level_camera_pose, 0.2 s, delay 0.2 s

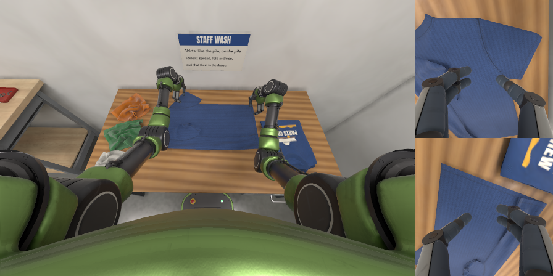R 293 700 563, 0 100 0, 41 0 -91, 45, tips 0 -31 145, 12 30 147, -12 31 147. L -176 702 661, 0 100 0, 43 0 90, 45, tips 0 31 146, 12 -31 147, -12 -30 147. Base. Head 0 63. Camera 1663, 0 89 45, 100 0 0
R573675391500600500541500409045t500500500i500500500m500500500 L456675415500600500543500590045t500500500i500500500m500500500 B500500500 E500500

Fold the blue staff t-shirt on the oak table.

R573675390500600500541500409045m500499500 B586496499
